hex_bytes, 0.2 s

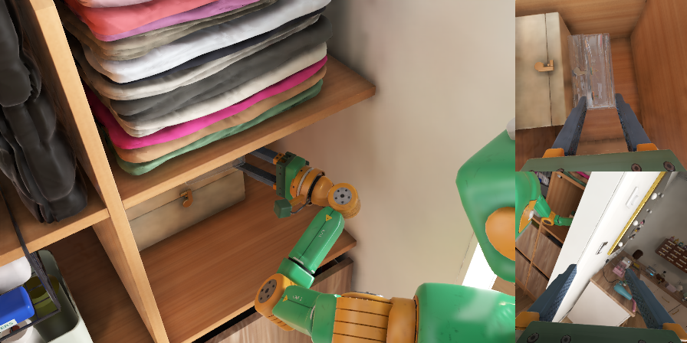R 613 599 453, -80 18 58, 47 -40 78, 80. L -71 668 751, -82 -2 57, 2 -100 1, 44. Camera 1891, -4 69 72, 100 5 0

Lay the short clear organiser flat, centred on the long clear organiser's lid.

8008008008008008000007C08829C780B85080D7E7
